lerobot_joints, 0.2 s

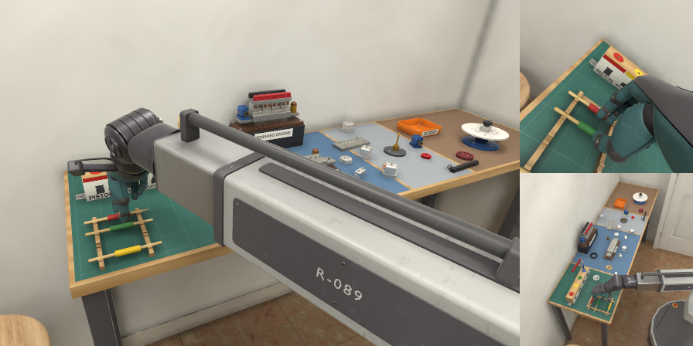R joints -39 91 101 -12 -56 28, 600 425 52, -3 8 -100, 96 27 -1, 19, tips 15 31 121, 24 65 123, 6 65 123, -8 32 78, -18 32 70. Torso joints 522. Base. Camera -29 282 475, 86 -18 -48, -18 -98 4
{"j1.pos": -38.7, "j2.pos": 91.0, "j3.pos": 101.4, "j4.pos": -11.9, "j5.pos": -55.9, "j6.pos": 28.1, "grip.pos": 21, "thumb_x.pos": 15.1, "thumb_y.pos": 30.6, "thumb_z.pos": 121.4, "index_x.pos": 23.8, "index_y.pos": 64.8, "index_z.pos": 122.9, "middle_x.pos": 6.2, "middle_y.pos": 65.2, "middle_z.pos": 122.6, "ring_x.pos": -8.5, "ring_y.pos": 31.6, "ring_z.pos": 78.0, "little_x.pos": -18.1, "little_y.pos": 31.9, "little_z.pos": 70.3, "t1.pos": 522.1, "forward.pos": 0.0, "left.pos": 0.0, "turn_left.pos": 0.0}

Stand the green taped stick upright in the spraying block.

{"j1.pos": -38.7, "j2.pos": 90.7, "j3.pos": 102.0, "j4.pos": -11.9, "j5.pos": -55.6, "j6.pos": 28.2, "grip.pos": 21, "thumb_x.pos": 15.2, "thumb_y.pos": 30.4, "thumb_z.pos": 121.4, "index_x.pos": 23.8, "index_y.pos": 64.8, "index_z.pos": 122.9, "middle_x.pos": 6.2, "middle_y.pos": 64.6, "middle_z.pos": 122.6, "ring_x.pos": -8.5, "ring_y.pos": 31.5, "ring_z.pos": 77.4, "little_x.pos": -17.8, "little_y.pos": 32.0, "little_z.pos": 70.6, "t1.pos": 522.1, "forward.pos": 0.0, "left.pos": 0.0, "turn_left.pos": 0.0}
